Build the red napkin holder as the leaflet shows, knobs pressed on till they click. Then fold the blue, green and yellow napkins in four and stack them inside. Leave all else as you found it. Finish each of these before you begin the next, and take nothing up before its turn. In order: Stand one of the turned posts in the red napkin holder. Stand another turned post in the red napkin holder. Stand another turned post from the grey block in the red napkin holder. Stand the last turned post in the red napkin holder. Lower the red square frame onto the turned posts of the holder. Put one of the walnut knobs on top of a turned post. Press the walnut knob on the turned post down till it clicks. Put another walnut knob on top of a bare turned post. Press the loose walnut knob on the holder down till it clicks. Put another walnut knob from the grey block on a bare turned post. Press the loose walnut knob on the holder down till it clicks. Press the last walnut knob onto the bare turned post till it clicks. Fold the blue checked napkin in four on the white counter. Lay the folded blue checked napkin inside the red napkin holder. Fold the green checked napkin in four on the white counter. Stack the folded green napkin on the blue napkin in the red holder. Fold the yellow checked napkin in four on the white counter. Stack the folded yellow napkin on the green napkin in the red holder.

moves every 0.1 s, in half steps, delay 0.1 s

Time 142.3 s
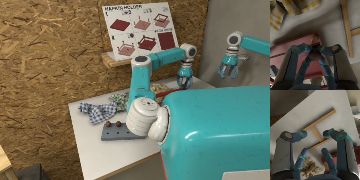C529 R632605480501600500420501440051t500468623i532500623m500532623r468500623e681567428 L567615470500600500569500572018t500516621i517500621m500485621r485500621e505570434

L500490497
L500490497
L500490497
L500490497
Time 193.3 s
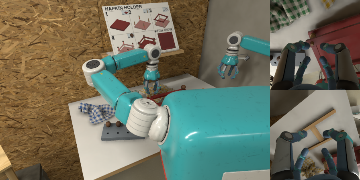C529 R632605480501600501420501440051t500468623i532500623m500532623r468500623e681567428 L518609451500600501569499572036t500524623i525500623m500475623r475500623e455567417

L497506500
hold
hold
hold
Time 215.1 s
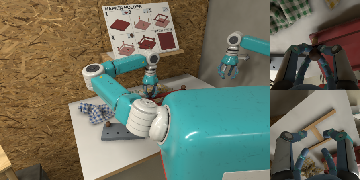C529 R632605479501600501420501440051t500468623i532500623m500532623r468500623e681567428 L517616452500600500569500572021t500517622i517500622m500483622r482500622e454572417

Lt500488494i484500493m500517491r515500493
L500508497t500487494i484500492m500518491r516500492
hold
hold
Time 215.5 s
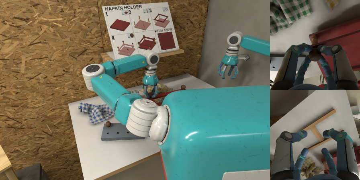C529 R632605479501600501420501440051t500468623i532500623m500532623r468500623e681567429 L517616452500600500569500572020t500517622i517500622m500483622r483500622e454572417

hold
L499508499
hold
hold
hold
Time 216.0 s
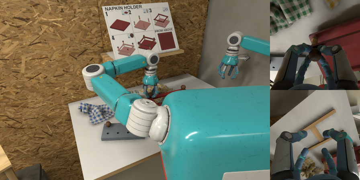C529 R632605479501600501420501440051t500468623i532500623m500532623r468500623e681567429 L517616452500600500569500572020t500517622i517500622m500483622r483500622e454572417

L500510497
L500512497
L500514497
L499514499
L499516499
hold
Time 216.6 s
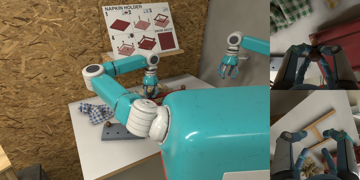C529 R632605479501600501420501440051t500468623i532500623m500532623r468500623e681567428 L517617452500600501569500572020t500516622i516500622m500483622r483500621e454572417

hold
L500514497
L498516496
hold
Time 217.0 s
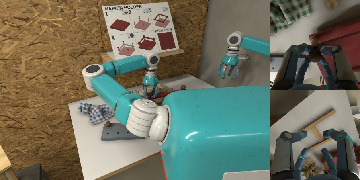C529 R632605479501600501420501440051t500468623i532500623m500532623r468500623e681567429 L517617452500600501569500572020t500516622i516500622m500483622r483500621e454572417

Lt500488493m499518491r514500494
L500516497
hold
hold
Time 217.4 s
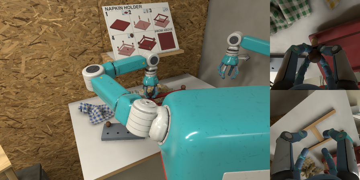C529 R632605479501600501420501440051t500468623i532500623m500532623r468500623e681567428 L517618452500600501569500572019t500516621i516500622m500483622r483500621e454573417

hold
L498518496
L498522496
L498522496t500489495i483500491r516500492
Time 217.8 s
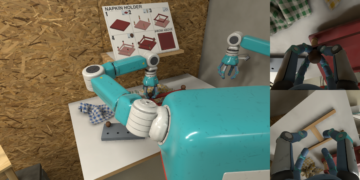C529 R632605479501600501420501440051t500468623i532500623m500532623r468500623e681567428 L517618452500600501569499572019t500516621i516500621m500483621r483500621e454573417

L498524496
hold
L498526496
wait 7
L498522496t500493497i490500496m500511496r510500496
L498518496t500499500i498500500m500502500r502500500
L500512497t500501500i501500500m500499500r499500500
L500508497t500503500i502500500m500498500r498500500
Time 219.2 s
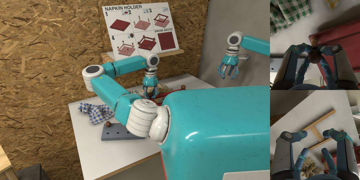C529 R632605479501600501420501440051t500468623i532500623m500532623r468500623e681567428 L517618452500600501569499572020t500516621i517500621m500483621r483500621e454573417

L498504496t500504500i503500500m500497500r497500500
L498498496r497500500
Lm500497501
Lt500502501
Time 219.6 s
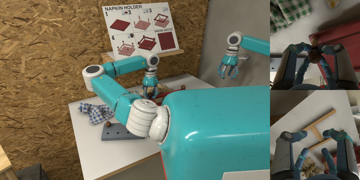C529 R632605480501600501420501439051t500468623i532500623m500532623r468500623e681567429 L517618452500600500569500572025t500519621i520500622m500480621r480500621e454573417

Lt500502501m500499500
L500498500
hold
L500494500
L501490499
L501482499i501500500m500499501
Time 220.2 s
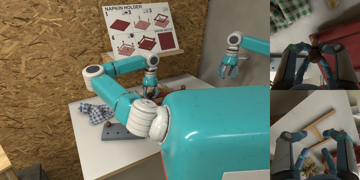C529 R632605480501600501420501440051t500468623i532500623m500532623r468500623e681567428 L517617452500600500569500572028t500521622i521500622m500479621r479500621e454572417

L500478497t500502501i502500500m500498501r498500501
L499476499i503500501m500497501r497500502
L499474499t500503501i503500501r497500502
L501474499m500498501r497500501
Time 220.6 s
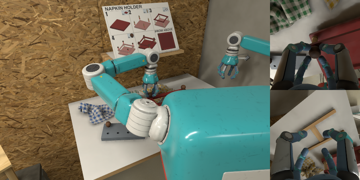C529 R632605480501600501420501440051t500468623i532500623m500532623r468500623e681567428 L517613452500600500569500572032t500523623i523500622m500477622r478500622e454570417

L501476499501500499500
L501482499
L499486499m500499500
Li501500500
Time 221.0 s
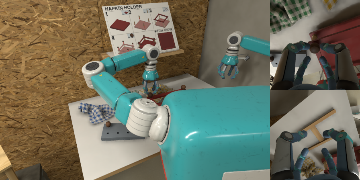C529 R632605480501600501420501440051t500468623i532500623m500532623r468500623e681567428 L517609452500600500569500572035t500524623i524500623m500476623r476500623e454569417

hold
hold
hold
Lt500496500i496500500m500504500r504500500
Lt500489500i488500500m500512500r512500500
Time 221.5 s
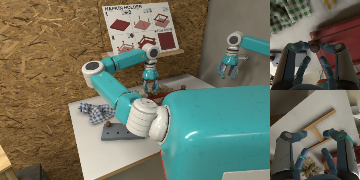C529 R632605480501600501420501440051t500468623i532500623m500532623r468500623e681567428 L517609452500600500569500572036t500524623i525500623m500475623r475500623e454568417

Lt500489500
Lt500489500i488500500m500512500r512500500
Lt500490495i485500492m500515492r515500492
Lt500498500i497500500m500503500r503500500
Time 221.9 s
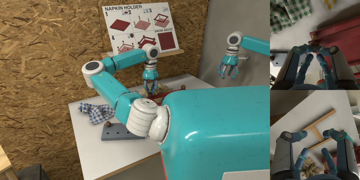C529 R632605480501600501420501440051t500468623i532500623m500532623r468500623e681567428 L517609452500600500569500572012t500512623i513500623m500487623r487500623e454568417

Lt500491495i486500492m500514492r514500492
Lt500488494i483500490m500517490r517500490
Lt500498499i496500498m500505498r504500498
Lt500501501i500500501m500500501r500500501
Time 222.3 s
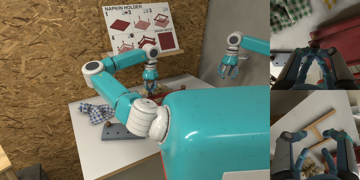C529 R632605480501600501420501440051t500468623i532500623m500532623r468500623e681567428 L517609452500600500569500572001t500508621i507500620m500493621r493500621e454568417

Lt500503502i503500502m500498502r497500502
Lt500499500i499500500m500501499r501500500
Lt500502501i502500501m500498501r498500501
Lt500501501i502500501r498500501
Lt500501501
hold
L501498499
L501502499
L500504497
L500504497
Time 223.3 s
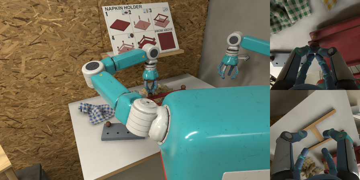C529 R632605480501600501420501440051t500468623i532500623m500532623r468500623e681567428 L517609452500600500569500572007t500510623i510500623m500490623r490500623e454569417

L500502497
L500502497
L500504497
L500504497
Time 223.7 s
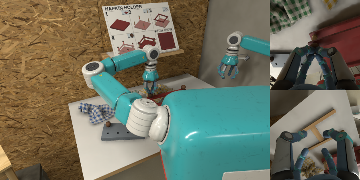C529 R632605480501600501420501440051t500468623i532500623m500532623r468500623e681567428 L517610452500600500569500572007t500510623i510500623m500490623r490500623e454569417

L500498497
hold
Li500500501
hold
hold
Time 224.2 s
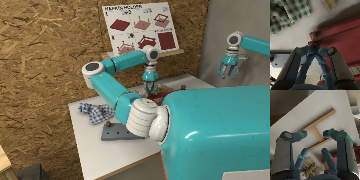C529 R632605480501600501420501440051t500468623i532500623m500532623r468500623e681567428 L517611452500600500569500572007t500511623i510500623m500490623r490500623e454569417

L501498499i501500501
hold
L501502499
L499508499
L500512497
L500512497i502500501
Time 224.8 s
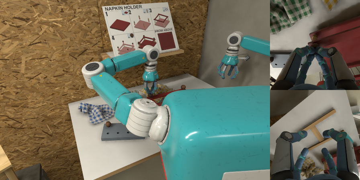C529 R632605479501600501420501440051t500468623i532500623m500532623r468500623e681567428 L517611452500600501569499572007t500511623i509500623m500490623r490500623e454569417

L500514497497500500500
L500516497
Li502500502r500500501
Li503500502m500500501
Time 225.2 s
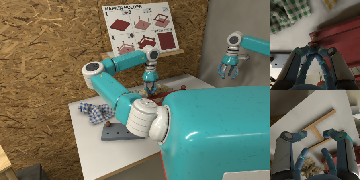C529 R632605479501600501420501440051t500468623i532500623m500532623r468500623e681567429 L517611452500600500569500572007t500511623i509500622m500490623r490500623e454570417

L500514497
L500516497
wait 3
Li504500503r499500501
hold
hold
L499512499
L499510499
L500504497
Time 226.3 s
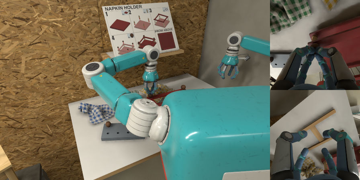C529 R632605479501600501420501440051t500468623i532500623m500532623r468500623e681567429 L517611452500600500569500572007t500511623i509500623m500490623r490500623e454570417

L500500497i505500503
L500496497i505500502
L500494497
Li501500500r500500499
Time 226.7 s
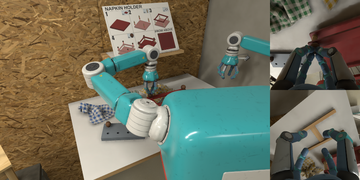C529 R632605480501600501420501439051t500468623i532500623m500532623r468500623e681567429 L517611452500600500569500572007t500511623i513500625m500490624r489500624e454569417

L501494499i498500499
Li497500498
hold
Lt500504500i502500499m500496499r496500500
Lt500512500i511500500m500488500r488500501
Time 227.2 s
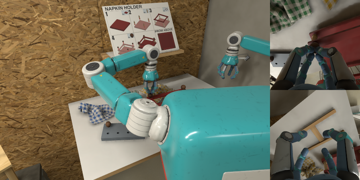C529 R632605480501600501420501440051t500468623i532500623m500532623r468500623e681567428 L517610452500600500569500572007t500511623i511500623m500490624r490500623e454569417

Lt500515500i515500500m500485500r485500501
Lr488500500
hold
hold
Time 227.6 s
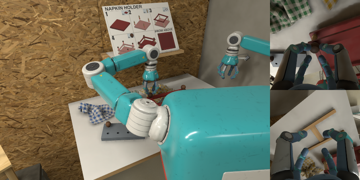C529 R632605480501600501420501440051t500468623i532500623m500532623r468500623e681567428 L517610452500600500569500572035t500525623i524500623m500477623r477500623e454569417

Lr498500500
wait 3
L499500499
L499506499
L499512499
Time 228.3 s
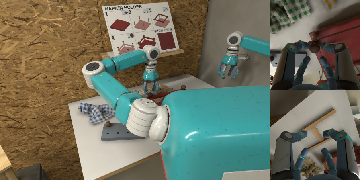C529 R632605480501600501420501440051t500468623i532500623m500532623r468500623e681567428 L517610452500600500569500572038t500526623i526500623m500475624r474500623e454569417

L500516497
L500516497
L500516497
L500512497501500501500
